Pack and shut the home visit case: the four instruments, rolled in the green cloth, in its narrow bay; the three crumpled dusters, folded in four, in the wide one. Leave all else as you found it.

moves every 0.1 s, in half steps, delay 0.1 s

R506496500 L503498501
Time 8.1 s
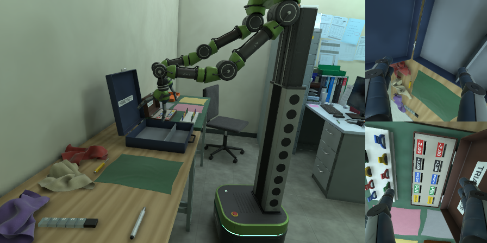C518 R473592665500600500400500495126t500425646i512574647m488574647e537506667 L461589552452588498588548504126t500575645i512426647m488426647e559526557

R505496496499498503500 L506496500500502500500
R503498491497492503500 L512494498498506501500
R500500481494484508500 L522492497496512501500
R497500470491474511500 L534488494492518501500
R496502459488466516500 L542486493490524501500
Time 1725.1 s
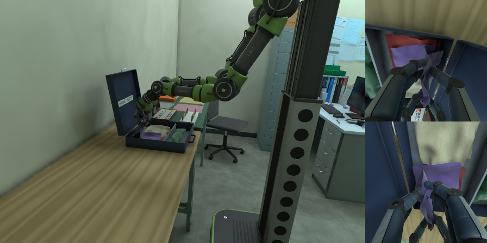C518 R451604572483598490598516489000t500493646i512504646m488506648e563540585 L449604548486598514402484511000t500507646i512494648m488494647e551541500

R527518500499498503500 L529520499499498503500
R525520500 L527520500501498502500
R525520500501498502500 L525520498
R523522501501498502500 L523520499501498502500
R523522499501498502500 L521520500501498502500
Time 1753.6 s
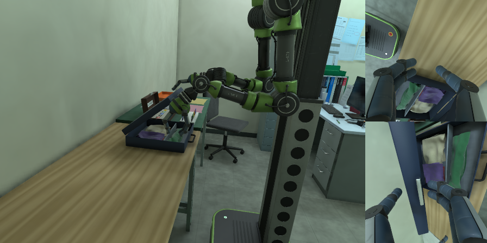C518 R501566569437577510575564486052t500441646i512511647m488510646e625548600 L495590488485599502403486481038t500528645i512473647m488473646e605549479

R506508498495500472500
R510512497497500478500
R514520498497500484500
R518528498500500494500
R525534498500500500500t500501500
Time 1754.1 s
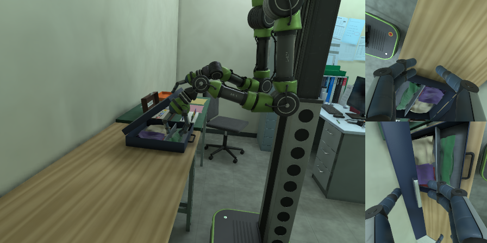C518 R502568569451587508585550484053t500441646i512511647m488510646e620550597 L495590488485599502403486481038t500528645i512473647m488473646e605549479

R529540497501500504500t500502500
R528544495500500506500
R528546495501500508500t500502499
R528548495501498510500t500501500
R526548496501500510500t500499500
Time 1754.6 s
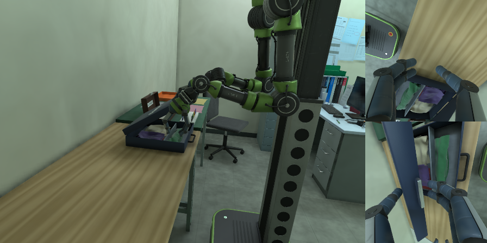C518 R507576568449586508584551484051t500442645i512511647m488510646e625548601 L495590488485599502403486481038t500528645i512473647m488473646e605549479

R526548496501500510500
R524548497501500510500
R524550497502500508500
R522550497502500508500
R520550496501500508500
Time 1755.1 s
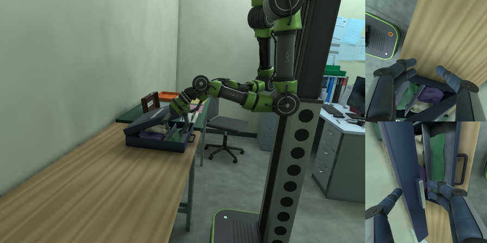C518 R511586567444582509581557485052t500441645i512511647m488510646e630547605 L495590488485599502403486481038t500528645i512473647m488473646e605549479

R518550498501500510500
R518548496501498510500
R516546497501498508500
R514544498501500508500
R512542498501500508500
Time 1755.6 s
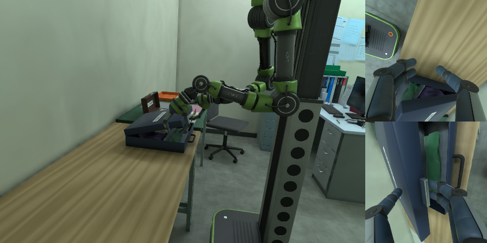C518 R515596567439578510577562486052t500441645i512511647m488510647e631546608 L495590488485599502403486481038t500528645i512473647m488473646e605549479

R510542499502500508500
R510540499502500508500
R508536498502500506500
R508534498500500506500
R506530498
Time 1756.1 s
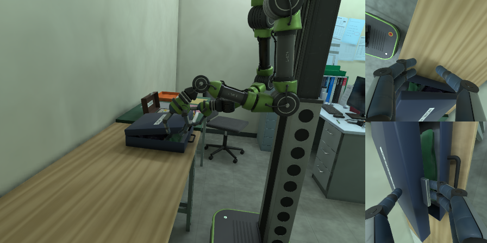C518 R517605567434575511573567486052t500441645i512511647m488510647e629546609 L495590488485599502403486481038t500528645i512473647m488473646e605549479

R506528498499500504500
R504526499501500504500
R504526501501500504500
R504524501501500504500
R504520501501500504500
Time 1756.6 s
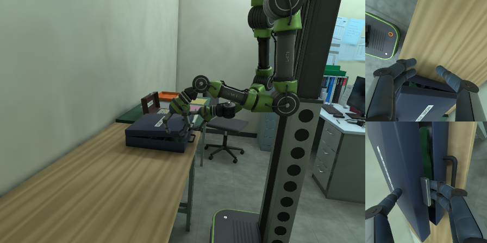C518 R517610566432573511572569487052t500441645i512511647m488510647e628547609 L495590488485599502403486481038t500528645i512473647m488473646e605549479

R504518499
R502514499501500504500
R502512499
R502508499
R502506499
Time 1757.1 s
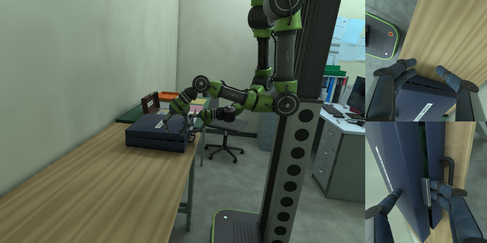C518 R517614566430571511570570487052t500441645i512511647m488510647e626547608 L495590488485599502403486481038t500528645i512473647m488473646e605549479

hold
hold
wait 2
R502502499
hold
R502504499
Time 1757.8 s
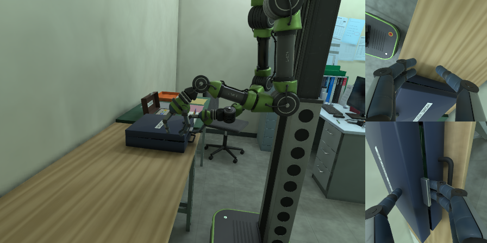C518 R517615566430571511570571487052t500441645i512511647m488510647e626547608 L495590488485599502403486481038t500528645i512473647m488473646e605549479

R502504499
R502504499
R502504499
R503504501
R503504501
